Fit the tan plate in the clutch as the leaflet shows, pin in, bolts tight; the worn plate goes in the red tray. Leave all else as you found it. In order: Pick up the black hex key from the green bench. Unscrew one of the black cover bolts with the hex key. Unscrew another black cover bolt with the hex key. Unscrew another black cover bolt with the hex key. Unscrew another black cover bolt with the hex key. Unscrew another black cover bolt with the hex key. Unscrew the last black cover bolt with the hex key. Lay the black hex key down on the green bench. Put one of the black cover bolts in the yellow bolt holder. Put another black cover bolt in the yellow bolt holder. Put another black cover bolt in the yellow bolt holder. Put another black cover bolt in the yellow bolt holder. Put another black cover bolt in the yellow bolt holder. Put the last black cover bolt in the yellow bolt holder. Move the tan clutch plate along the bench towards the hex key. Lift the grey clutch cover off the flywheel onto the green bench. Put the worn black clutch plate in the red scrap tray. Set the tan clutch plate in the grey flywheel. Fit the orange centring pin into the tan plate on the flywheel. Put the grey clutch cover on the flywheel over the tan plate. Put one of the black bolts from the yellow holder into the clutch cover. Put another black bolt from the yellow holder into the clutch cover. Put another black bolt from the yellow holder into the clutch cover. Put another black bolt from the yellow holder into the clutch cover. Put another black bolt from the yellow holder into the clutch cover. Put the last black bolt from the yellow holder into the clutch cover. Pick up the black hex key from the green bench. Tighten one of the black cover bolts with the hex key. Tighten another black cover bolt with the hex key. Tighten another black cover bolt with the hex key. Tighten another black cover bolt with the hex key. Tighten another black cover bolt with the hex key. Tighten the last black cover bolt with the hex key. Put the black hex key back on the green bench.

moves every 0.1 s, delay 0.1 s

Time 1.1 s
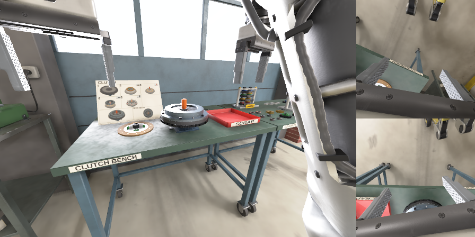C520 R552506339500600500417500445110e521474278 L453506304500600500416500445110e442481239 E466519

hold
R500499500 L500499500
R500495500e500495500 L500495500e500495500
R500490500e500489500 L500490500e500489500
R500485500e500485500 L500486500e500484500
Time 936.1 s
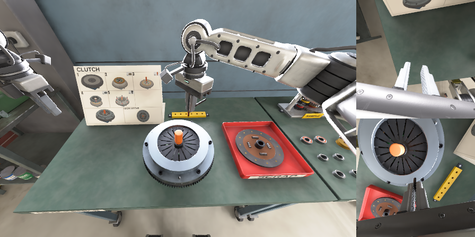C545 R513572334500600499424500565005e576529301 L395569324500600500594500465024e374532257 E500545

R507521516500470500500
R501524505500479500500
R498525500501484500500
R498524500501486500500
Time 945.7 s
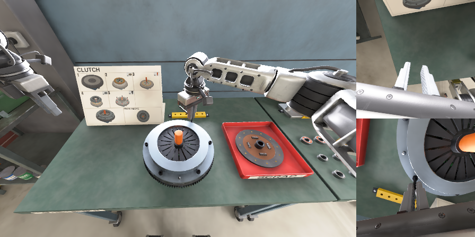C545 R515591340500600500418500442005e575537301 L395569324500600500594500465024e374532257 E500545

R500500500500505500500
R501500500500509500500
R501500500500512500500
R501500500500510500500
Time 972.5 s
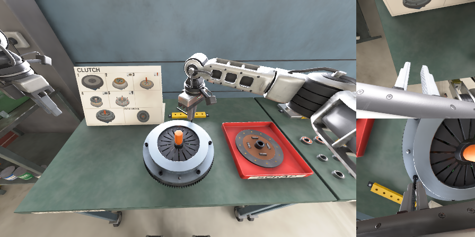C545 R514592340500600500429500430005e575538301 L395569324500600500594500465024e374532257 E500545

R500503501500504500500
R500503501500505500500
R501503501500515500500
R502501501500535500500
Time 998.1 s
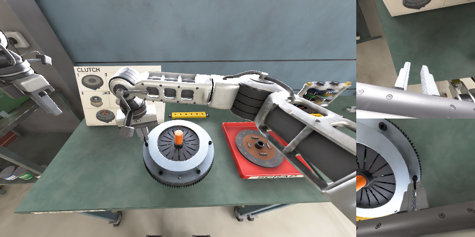C545 R470591313500600500400500497005e541540303 L395569324500600500594500465024e374532257 E500545

R503500499500555500500
R502500498500555500500
R502500498500555500500
R501500497500556500500e501507499
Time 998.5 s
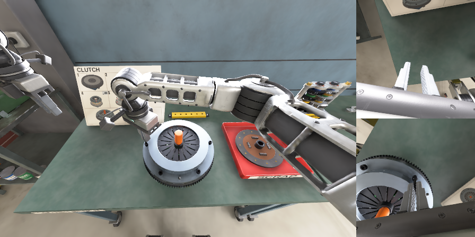C545 R471591312500600500430500572005e542542303 L395569324500600500594500465024e374532257 E500545

R500500497500556500500
R500500497500555501500
R499500497500555501500
R498500497500556501500e498510498
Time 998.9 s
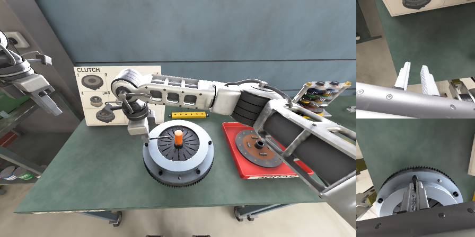C545 R472592311500600500496500600005e543544302 L395569324500600500594500465024e374532257 E500545

R497500498500556500500
R497500498500555501500
R496500499500555501500e499498500
R496500499500556501500e498497500
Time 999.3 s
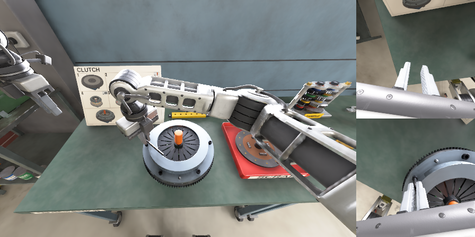C545 R471591310500600500572500570005e542548302 L395569324500600500594500465024e374532257 E500545

R496500500500556500500e497501499
R496500501501555500500e497498500
R496500502501555500500e497493501
R496500503500556500500
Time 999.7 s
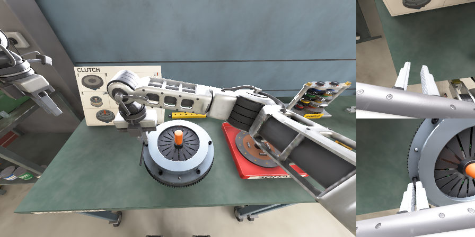C545 R470592310501600500599499483005e540546302 L395569324500600500594500465024e374532257 E500545

R497500503500556500500
R497500503501551500500
R498496503501530500500
R500492501501504501500e501489503
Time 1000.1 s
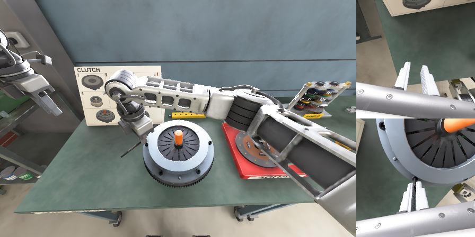C545 R469592310501600500563499423005e539547301 L395569324500600500594500465024e374532257 E500545

R501493500501475501500e504485504
R502498498500453500500e504488503
R503501498500443500500
R503501499500442500500
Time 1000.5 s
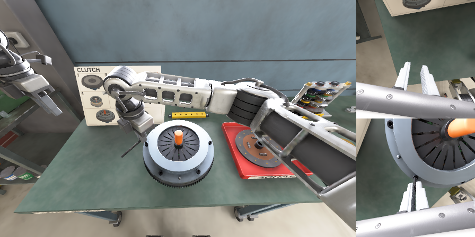C545 R469589310500600500589500454005e541542302 L395569324500600500594500465024e374532257 E500545

R503500500500442500500
R503500500500442500500
R503500501500442500500
R503500501500442500500
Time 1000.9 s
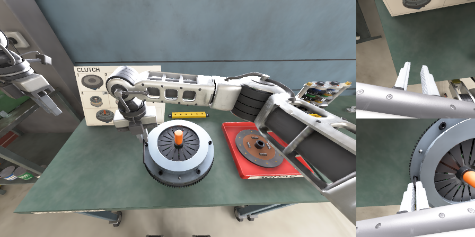C545 R470590310500600500596500528005e542540303 L395569324500600500594500465024e374532257 E500545

R503500502500442500500
R502500503500441500500
R501500503500441500500
R500501503500442500500
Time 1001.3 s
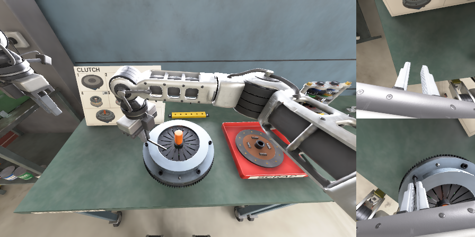C545 R472590311500600500528500596005e543538303 L395569324500600500594500465024e374532257 E500545

R500501503500442500500
R499500503500441500500
R499500503500441500500
R498500502500442500500
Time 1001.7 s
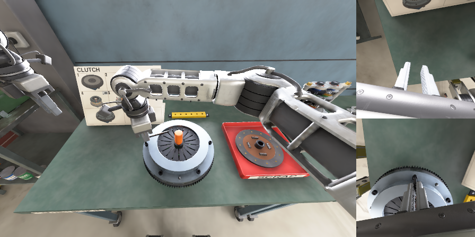C545 R471590312500600500444500583005e543536303 L395569324500600500594500465024e374532257 E500545

R497500502500442500500
R497500501500441500500
R497501501500441500500
R497501500500442500500
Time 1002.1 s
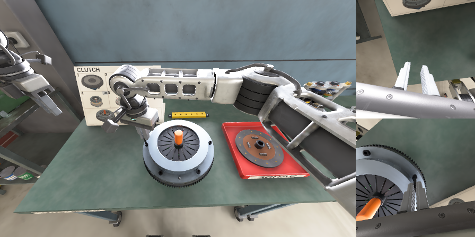C545 R470590313500600500402500520005e542535303 L395569324500600500594500465024e374532257 E500545

R497500499500442500500
R497500499500441500500
R498500498500441500500
R498500498500446500500
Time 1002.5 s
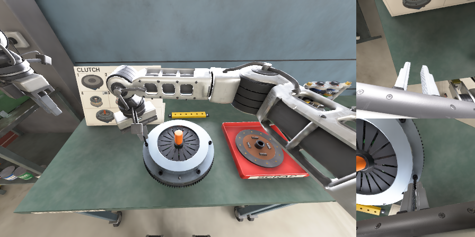C545 R469590313500600500422500437005e540534303 L395569324500600500594500465024e374532257 E500545

R499500499500466500500
hold
hold
R500500500500500500500
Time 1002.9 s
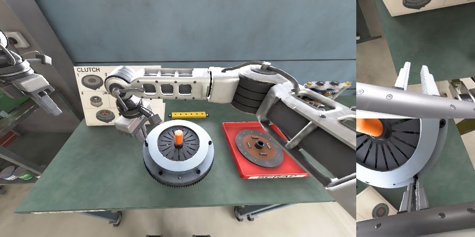C545 R469590312501600500464500407005e540534303 L395569324500600500594500465024e374532257 E500545

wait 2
R500501499500502501500
R500503499500504501500
R500503500500505500500
R500503501500505500500
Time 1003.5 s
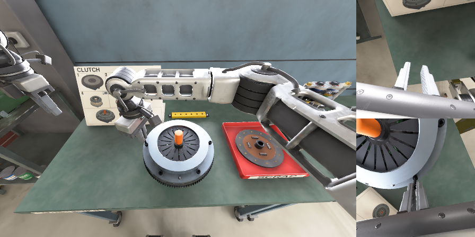C545 R469591312500600500461500408005e540535303 L395569324500600500594500465024e374532257 E500545

hold
hold
R501500501500525500500
R502500502500549500500e503506500
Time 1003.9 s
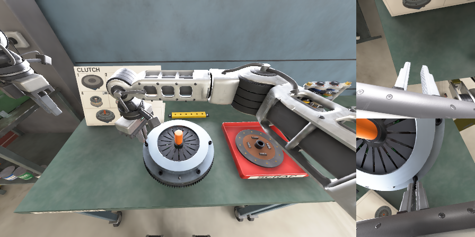C545 R469592312500600500458500409005e540535303 L395569324500600500594500465024e374532257 E500545

R503500502500557500500
R503500501500557500500
R503500501500557499500
R503500500500558499500
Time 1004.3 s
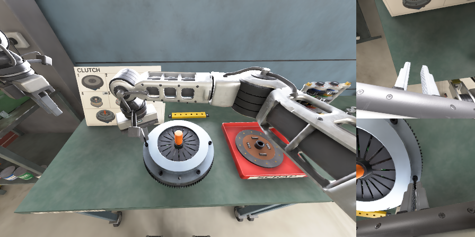C545 R470592313500600500403500477005e541537303 L395569324500600500594500465024e374532257 E500545

R503500499500558500500
R503500499500558500500
R502500498500558500500
R502500498500558500500
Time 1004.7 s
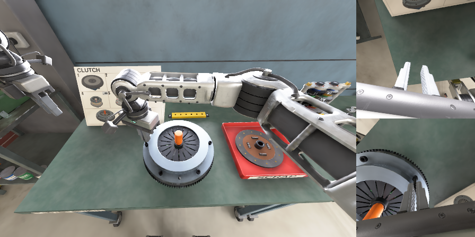C545 R471592313500600500420500560005e542538303 L395569324500600500594500465024e374532257 E500545

R501500497500558500500
R500500497500558500500
R500500497500558500500e502508499
R499500497500558501500
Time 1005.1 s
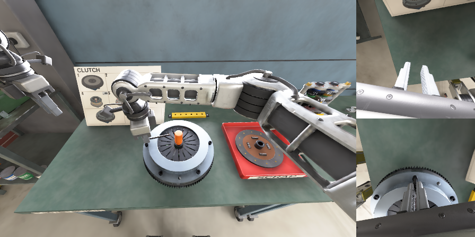C545 R472592311501600500495500600005e543540303 L395569324500600500594500465024e374532257 E500545

R498500497500558501500
R498500498500558500500
R497500498500558500500
R497500499500558500500
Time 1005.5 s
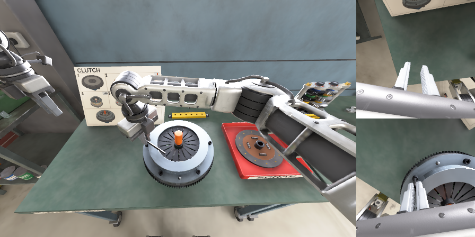C545 R471592310500600500574500568005e542542303 L395569324500600500594500465024e374532257 E500545

R496500500500558500500
R496500500500558500500
R496500501501558500500
R497500502501558500500
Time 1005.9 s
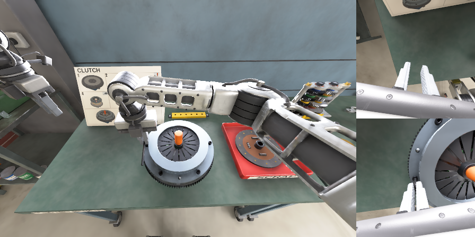C545 R470592310501600499600499498005e541544302 L395569324500600500594500465024e374532257 E500545

R497500503500558501500
R498499503500554501500e498510498
R499496502501532500500
R500492501501504500500
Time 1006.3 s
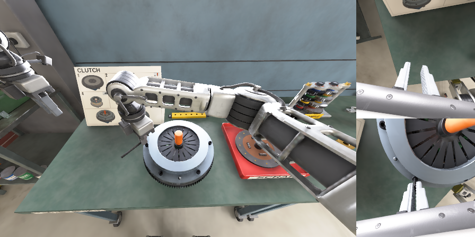C545 R469592310500600499559500419005e539547301 L395569324500600500594500465024e374532257 E500545

R501493500500474500500
R502498498500452500500
R503501498500444500500
R503501498500442500500
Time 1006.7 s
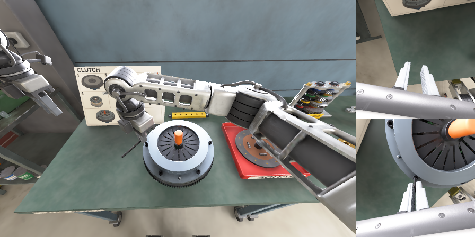C545 R469590310500600500589500454005e540544302 L395569324500600500594500465024e374532257 E500545

R503501499500442500500
R503500500500442500500
R503500501500442500500
R503500501500442500500
